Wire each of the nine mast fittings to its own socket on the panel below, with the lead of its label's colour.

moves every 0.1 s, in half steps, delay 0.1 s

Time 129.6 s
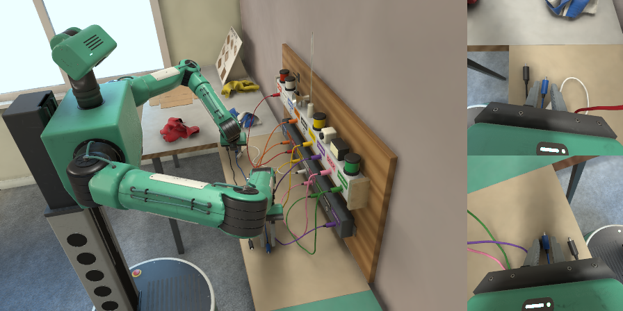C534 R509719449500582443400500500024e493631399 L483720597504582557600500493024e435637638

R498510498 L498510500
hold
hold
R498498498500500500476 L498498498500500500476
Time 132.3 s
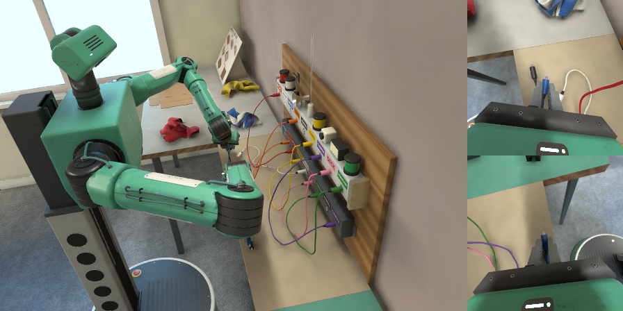C534 R491705448512582444402501482013e492622395 L477712592517582554596500471012e431633641

R477438568498464502500e520434574 L503468467500534500500e504480497
R493436580500464500500e516428587 L513470464500534500500
R502438585500464500500e510424587 L521472463500534500500
R508438586500464500500e505436578 L527470464500534500500
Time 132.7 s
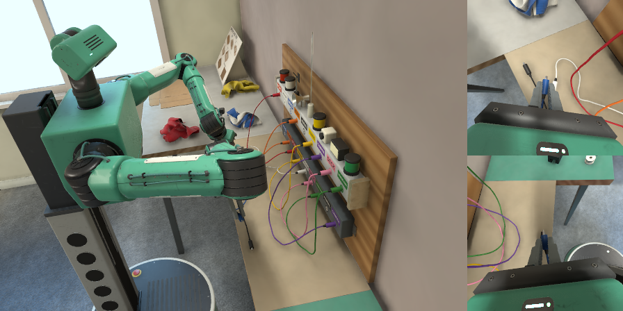C534 R488691465526582448411500455013e496606412 L479706585530582548585500447012e432629641

R512440585500464500500e501454564 L533470473500534498500
R516442585500464500500 L540474480500534498500
R520444586500464500500 L543478492500534500500
R523444590500464500500 L546482500500534500500
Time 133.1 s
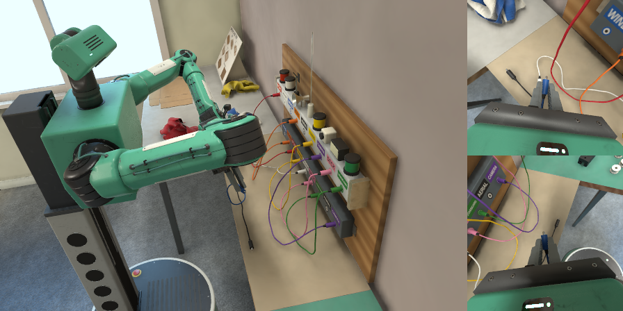C534 R492678484539581457426500433013e495597426 L488700581541582539569500427012e432625641

R525448589502462500500 L549488505500534500500
R529450589502462500500 L549492505500534498500
R533454588502464500500e499490522 L547494505500534498500e483488508
R537456590500464500500e492480542 L547496505500534500500e485486508
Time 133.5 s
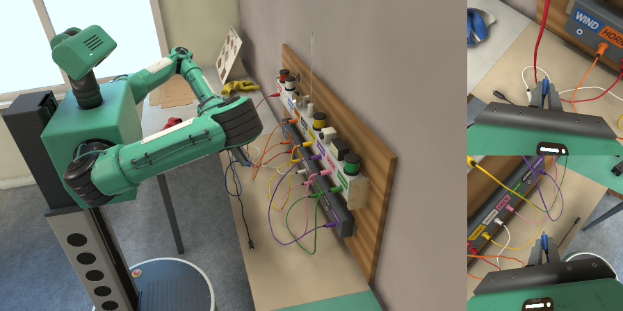C534 R498668504549582470447500415013e494593436 L499699582550582527548499412012e427623644

R539460591500464498500 L549496503500534500500e489490506
R539462591502464498500 L547498506500534498500
R543468591502462500500 L545498506500532498500
R547470590502462500500 L545498504500528500500
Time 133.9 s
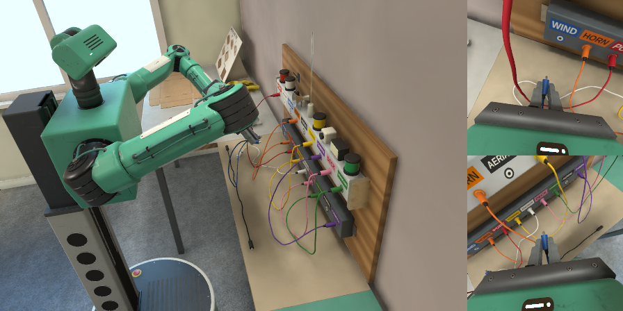C534 R508660525555582484472499404013e492589445 L510699584556582513524499403012e424621645

R551474590502462500500e501520536 L547498502500518500500
R555478587502464500500e503528534 L547498504
R558484585502464500500 L545498506
R558490583502464498500 L543498506e532494481
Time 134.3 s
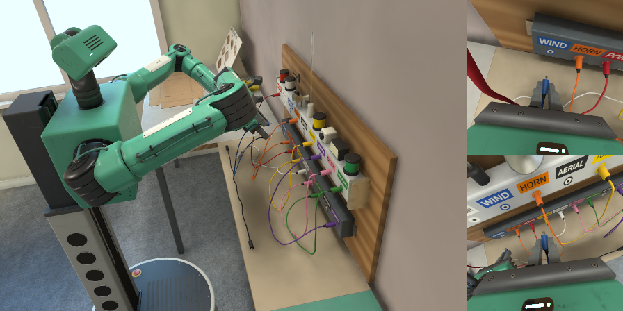C534 R520655545557582499500500400013e491593453 L520699585557582508516499401012e428621643

R556494569502472498500 L539498505
R550498552502482500500 L531496504
R538500529502490500500 L520496501
R525498509 L512496500
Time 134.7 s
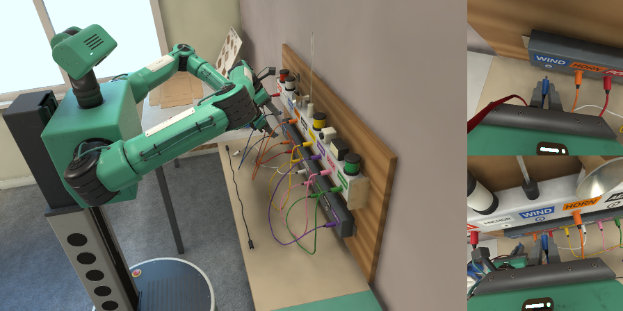C534 R531654557557582509515500401013e491597460 L528699587557582508516499401012e432620641

R510500499
R501500496500500500500
L498498498
hold
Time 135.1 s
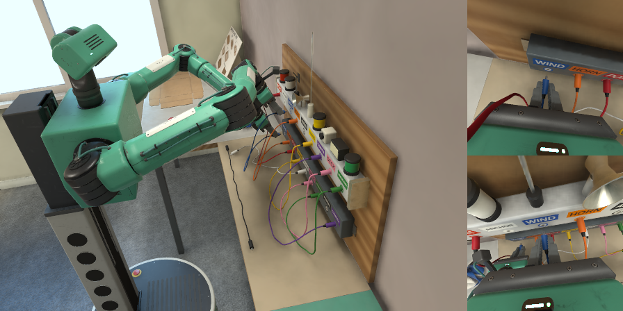C534 R532655557557582509515500401013e491597460 L528699587557582508516499401012e433620641

hold
hold
hold
L499496496
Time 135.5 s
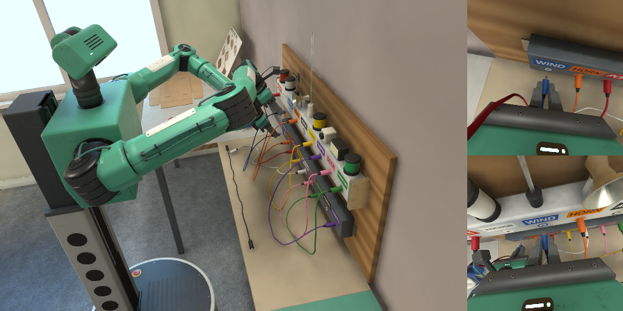C534 R532655557557582509515500401013e491597460 L528699587557582508517499401012e433620641

hold
hold
hold
hold
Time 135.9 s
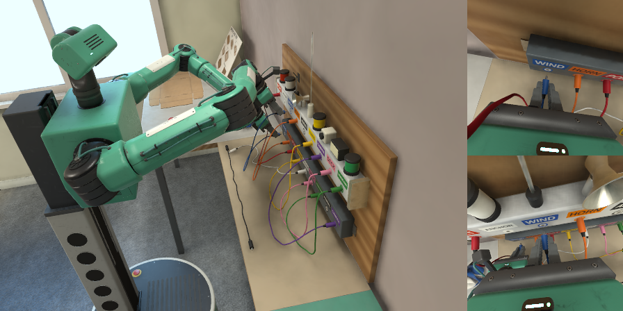C534 R532655557557582509515500401013e491597460 L529699586557582508517499401012e433620640

hold
hold
hold
hold
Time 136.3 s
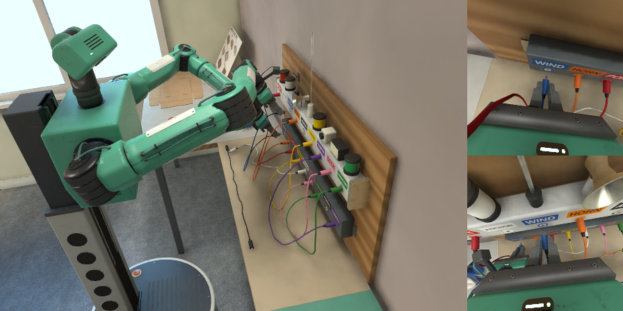C534 R532655557557582509515500401013e491597460 L529699586557582508516499401012e433620640

hold
hold
hold
hold
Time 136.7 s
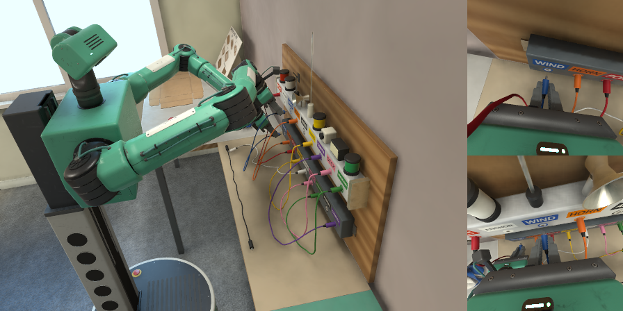C534 R532655557557582509515500401013e491597460 L529699586557582508516499401012e433620640

R503496495500502500500 L504498497502502502500
R508496497502504500500 L510500499
R510498499502504500500 L512500500
R510498499 L510498501
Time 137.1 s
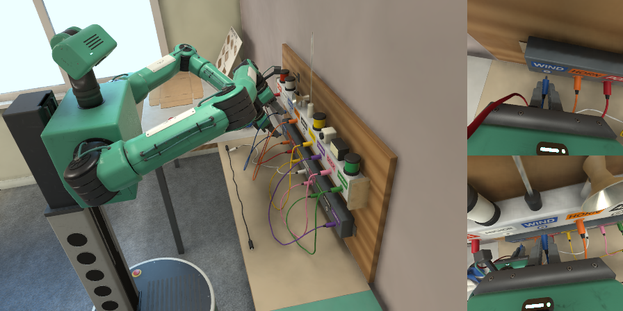C534 R534655557557582508513501401013e491598460 L531699587556582509516500401012e434620640

R510498501 L510496501
R512496500 L510496501
R514498500 L514498500
R518498499 L518498499
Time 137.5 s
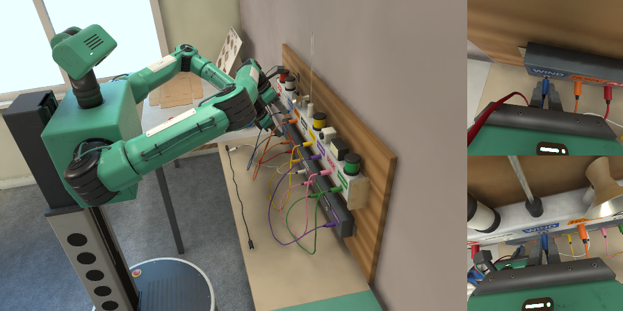C534 R537655558557582508513501401013e491599461 L533699587556582508516499401012e436620639

R524496499 L522498501
R526496500 L525498503
R526496500 L521498503
R524496501 L523498503
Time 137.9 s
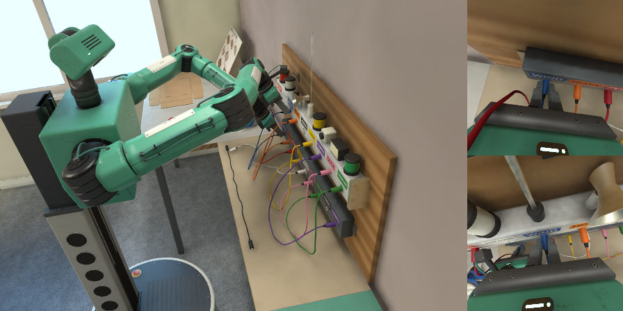C534 R538655558555583508513500401013e491600463 L534699587555583509516500401012e437620637

hold
L523498503
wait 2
R518496498 L516498502
R510496497 L508498501e496494503
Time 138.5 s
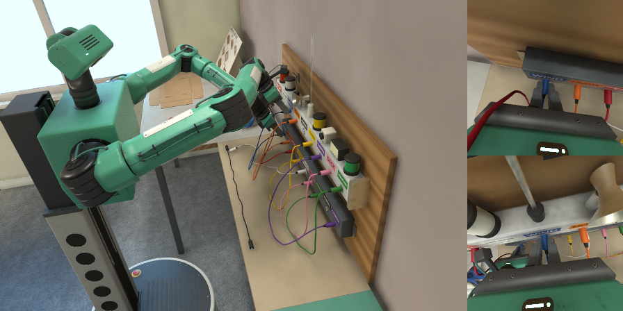C534 R538655558555583507513500401013e491600463 L534699587555583509516500401012e438620637

R508496497 L506498499
R505496495501500496512 L504498497501500496512
R505496495 L504498497
hold
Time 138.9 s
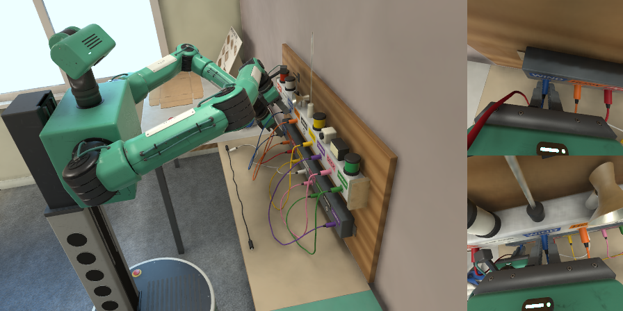C534 R539655558556582508513500401025e491599462 L535699587556582509516500401024e438619638

hold
R493496497 L494494499
R489496495 L490494497
R483496494 L483496496
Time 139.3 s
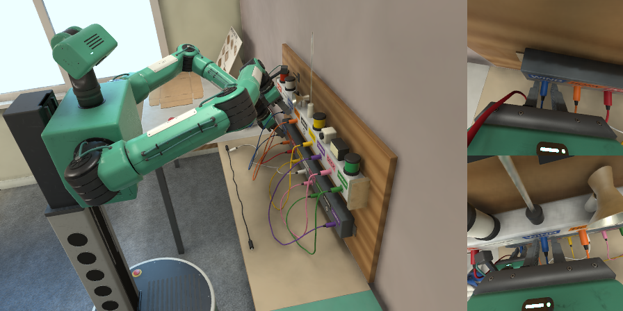C534 R539655558557582508513501401025e491599461 L535699587557582509516500401024e436619638

R471494492 L471494494
R458492492 L458492490
R448486489 L448486489
R442482488 L444482490
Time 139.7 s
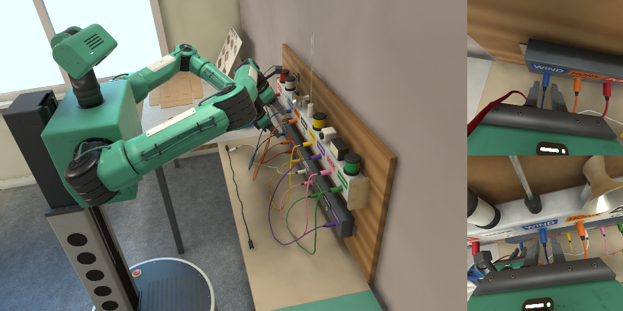C534 R532654557557582508513501401025e491596459 L528698586557582509516500401024e431620641

R446484489 L448484489e476490514
R458488492 L458488490
R477494493 L477492495
L492496497
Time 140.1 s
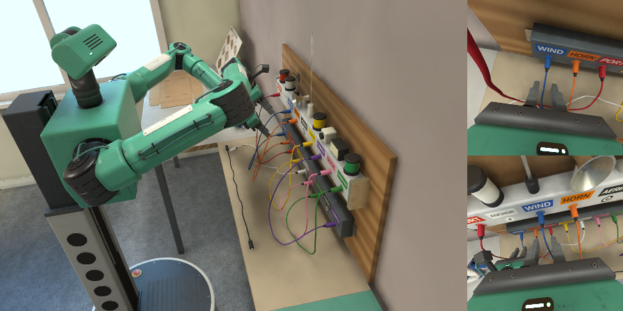C534 R522651555557582508513501401025e490593458 L518695585557582509516500401024e427618644

hold
hold
hold
R491496495 L495498497500500500504
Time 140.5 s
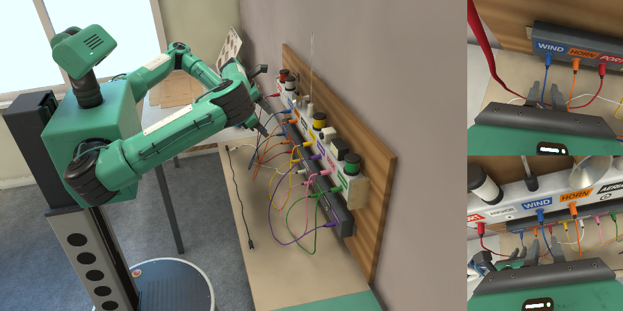C534 R522651555557582508513501401025e490593458 L518695585556582509516500401024e427618644

R483498494 L491498495500502500500
R474502487 L483498494500510500500
R469508478500504500500 L477498493500520500500
R471516464500512500500 L472498490500528500500
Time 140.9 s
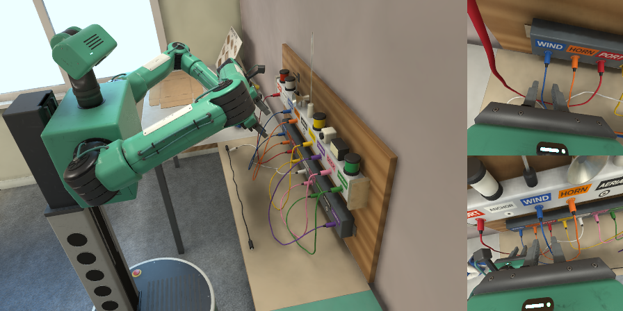C534 R518651553557582508513501401025e490592456 L515695584557582506511500401028e423618646

R477526451500518500500 L468498486500536500500
R482530444500522500500 L468498486500538500500
R484530444500524500500 L466498487500538500500
R486530443500524500500 L466498487500540500500
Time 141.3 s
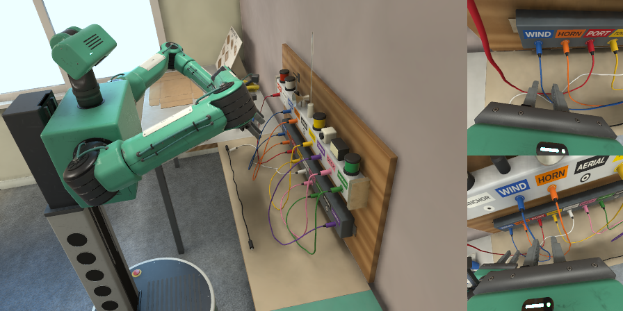C534 R513657543558582500499501400025e492593452 L509695582556582491484500401028e414618649

R486530443500526500500 L466498489500540500500e467488511
R486530443498526500500 L466498487500540500500
R486530443498524500500 L464498487500538500500
R486530443500524500500 L465502495500538500500e469512508
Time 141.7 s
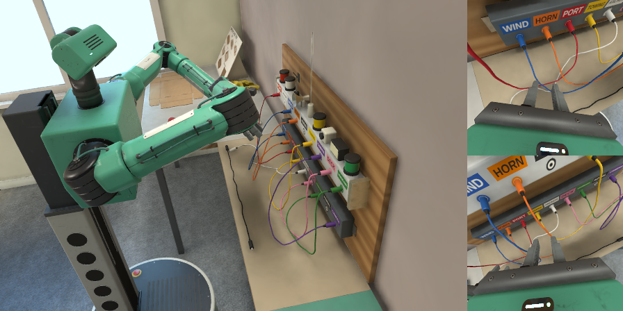C534 R511664532557582489480500402025e493595448 L502695579551582474456499410028e407617652

R486530441500526500500 L468504502500540500500e469514508
R484530444500526500500 L473508510500540500500e477512505
R486528443500524500500 L476512514500540500500
R486530443500524502500 L476514515500540500500
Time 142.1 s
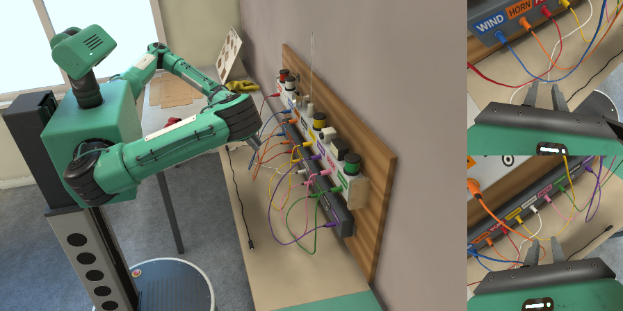C534 R508671520554582479462501407025e495598443 L495697581542582460432499427028e400620653

R486530443500524502500 L474512514502540500500
R486530443500526500500 L474512514502540500500
R484530444500526500500 L472514514500540500500
R484530444500524500500 L471514512500540500500
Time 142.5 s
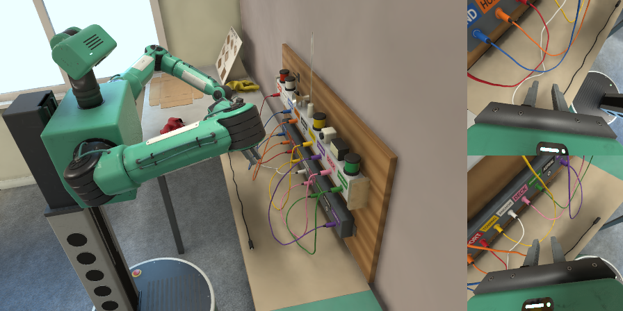C534 R505678508549582469445501416025e496602438 L490700585529582450414500450028e397622654

R486528443498524500500 L471514512500540500500
R486528443500526500500 L471514512500540500500
R486530443500524500500 L471514512502540500500
R486530443500524500500 L471514512502538500500
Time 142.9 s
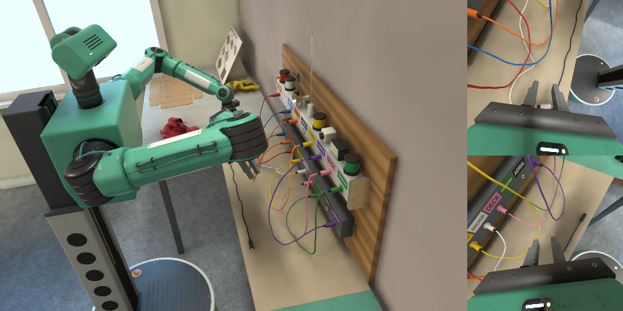C534 R502685496542582461431501428025e497606432 L484704588513581443403499477028e398624654

R486530443500526500500 L471516512500538500500e520502499
R486530445500526500500 L471516512500540500500e522500495
R486530445500524500500 L471516512500540500500e523502495
R486530445500524500500 L472518514500538500500
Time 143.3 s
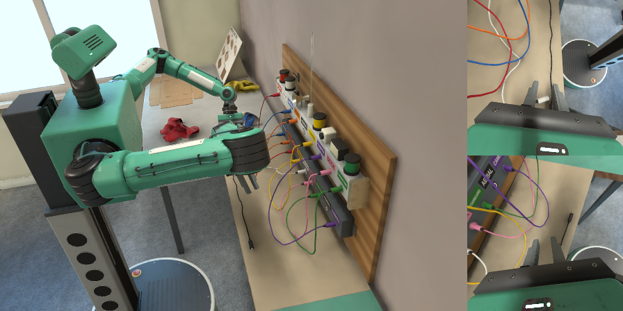C534 R500692484534582454418501442025e498611424 L479707591496581442400500507028e401625653

R486530445500524500500 L474518514502538500500
R489530447500524500500 L476520514502538500500
R490532445500526500500 L480520515500540500500
R489534447500526500500 L494516513500540500500
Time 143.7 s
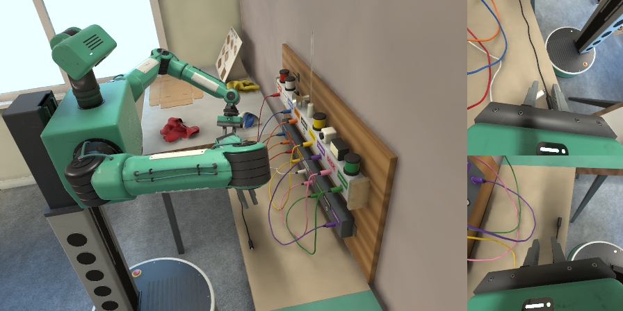C534 R497699472525582448409501458025e498616416 L473712594480582446406500535028e406626652

R489534447500524500500 L510510511502538500500
R491534447500524500500 L519506507502538500500e564500479
R493534450500524500500 L523504507500538500500e569500474
R494532458500522500500 L521502507500538500500e561502475
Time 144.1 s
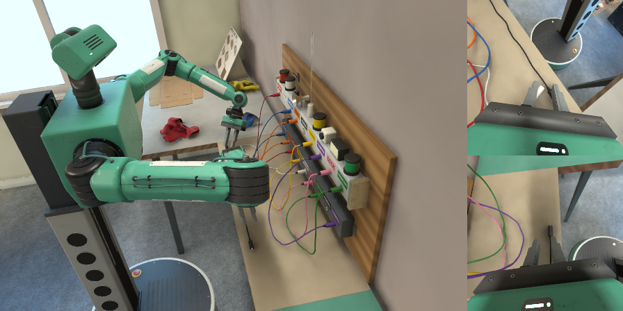C534 R495707461515582444403501476025e496621408 L476715597465582454421500561028e418627648

R495528466500516500500 L517502506500534500500e553504476
R495520478500508500500 L510502503502524500500
R496512488 L506498501502512500500
hold
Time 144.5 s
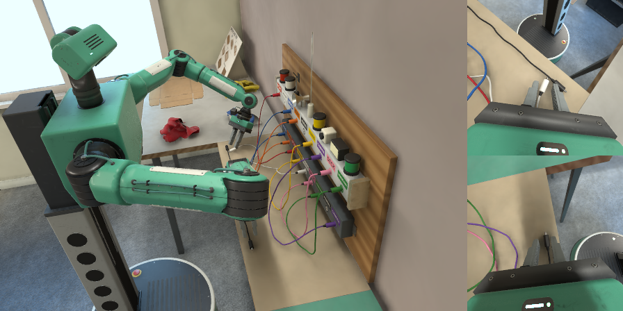C534 R495712455509582443401500486025e495624404 L479716598456582463436500577028e425627645

hold
R500498500
hold
hold
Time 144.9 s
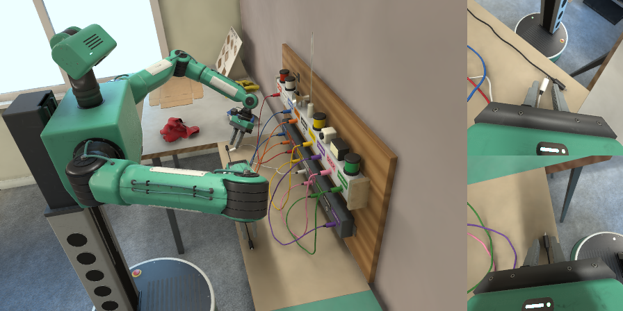C534 R495713455509582443401501485025e495624404 L479716598455582463436500577028e425627645

hold
L495498495500514500497
L493500491500526498500
L495506493500520498500
L495512495
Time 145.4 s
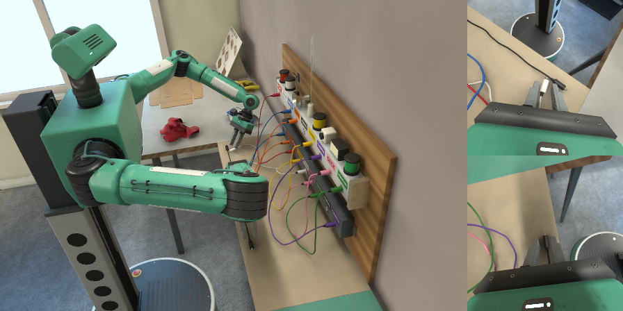C534 R495713455509582443401501485025e495624404 L479716597452582468446501584025e427628644

L495516497
L496516499
L498512498
L500508498
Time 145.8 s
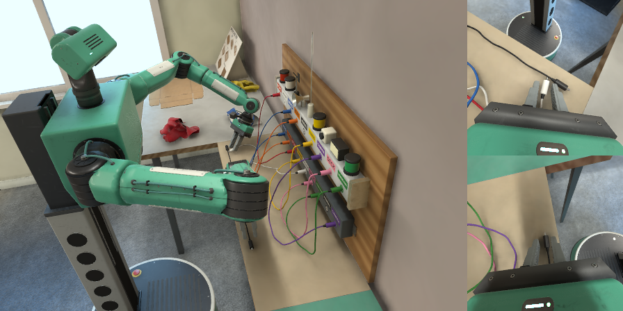C534 R495713455509582443401501485025e495624404 L478720597452582469447501585025e428629643

hold
L498500498
L498498498500500500475
hold
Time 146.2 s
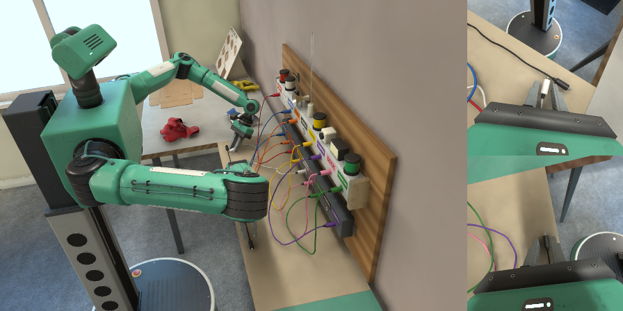C534 R495713455509582443401501485025e495624404 L478721597452582469447501585025e428630643

hold
hold
hold
hold
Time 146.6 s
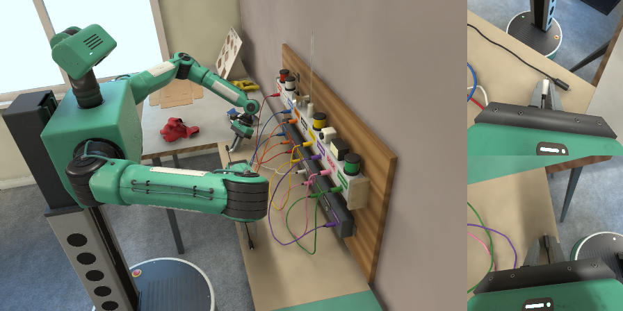C534 R495713455509582443401501485025e495624404 L478721597452582469447501585013e428630643

L498494498
L497488496500498500500
L497478496500492500500
L497468496500482500500e487484508
L495462493500472500500
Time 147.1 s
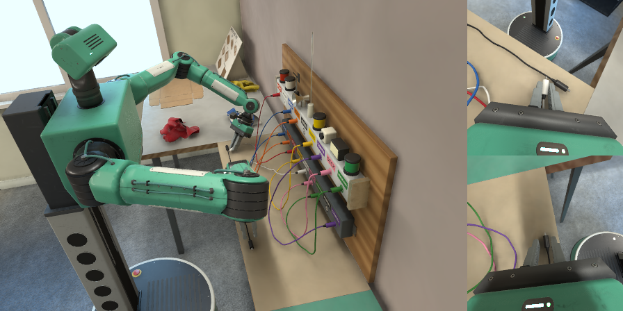C534 R495713455509582443401501485025e495624404 L478718597453582467443501582013e426628644

L493458491498466498500
L490458489496462499500
L494458489498462500500
L506462483498462500500
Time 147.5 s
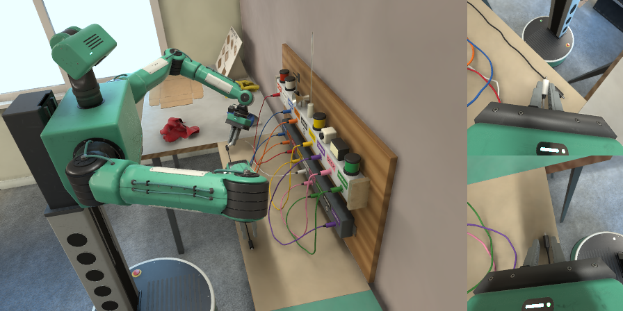C534 R495713455509582443401501485025e495624404 L477709595464581455424502564013e415625649

L517462477498462498500
Re502502502 L523464477498462498500e483488506
L525466478498462500500e488490504
L527466478498462500500e486492504
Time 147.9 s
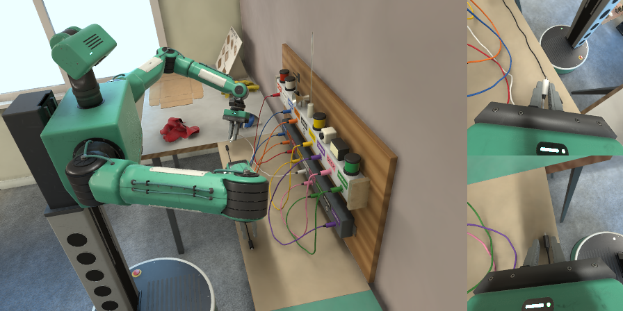C534 R495713455509582443401501485025e495625404 L481702591479581445408503540013e410623651

L527466478498462498500e486492504
L527468480498462498500e486494504
L528468482498462498500e486496504
L530468482498462498500e492490501
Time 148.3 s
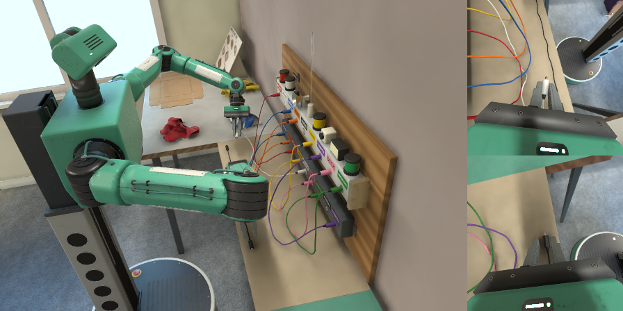C534 R495713455509582443401501485025e495624404 L487695587496580440401504512013e406622652

L530468482498462498500
L530468482498462498500
L530466484498462498500
L530466484498462500500
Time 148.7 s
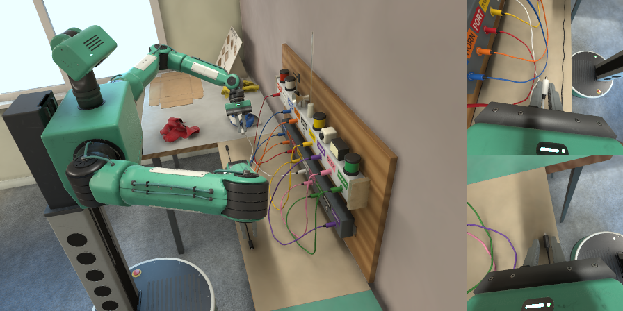C534 R495713455509582443401501485025e495625404 L494689584514579440401504483013e404619653

L528468484498462500500
L530468486498462498500
L530466486498462498500e506478497
L528466486498462498500
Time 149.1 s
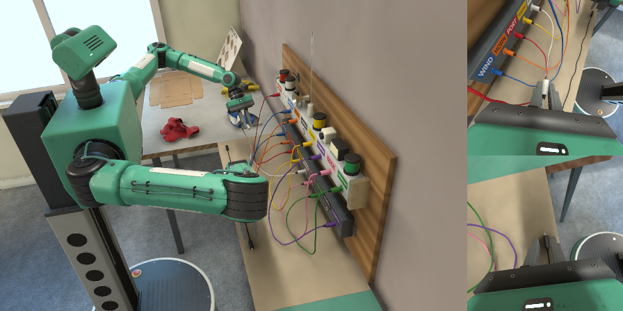C534 R495713455509582443401501485025e495625404 L501682581530578445410504456013e403616652

L528466486498462498500
L529468488498460500500
L529468490498460500500
L529466490498462498500
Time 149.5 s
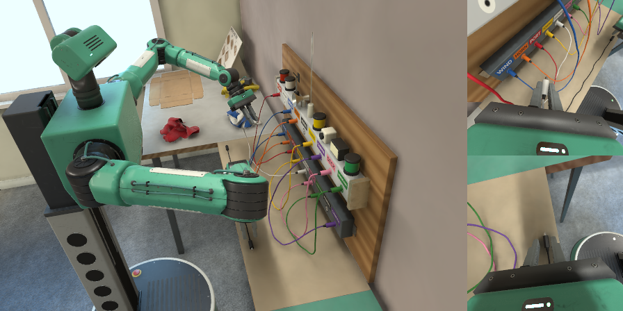C534 R495713455509582443401501485025e495625404 L508675579545577455427503432013e406612651

L527464490498462498500
L527466490498460500500
L527466490498460500500e536466483
L527466490498462500500
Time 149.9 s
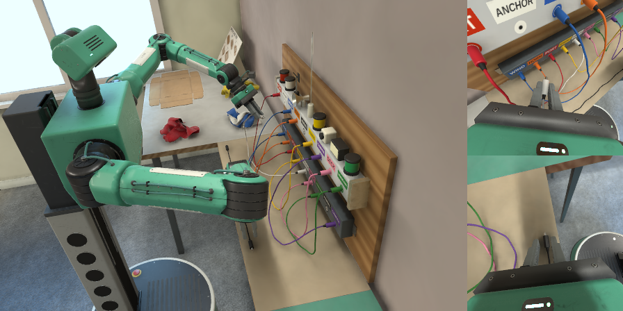C534 R495713455509582443401501485025e495625404 L514668577557576469449502414013e411606649

L525466490498462498500
L525466492498460498500
L525464492498460498500
L525466492498462500500
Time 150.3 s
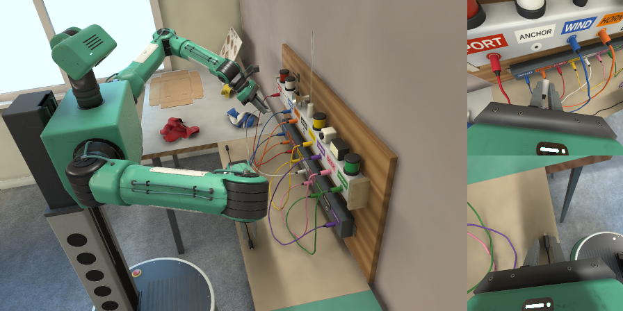C534 R495713455509582443401501485025e495624404 L520661575564576485476501403013e418601645

L525470494498462500500e546470469
L526478498498462498500
L525486503500466498500
L517492504500478500500
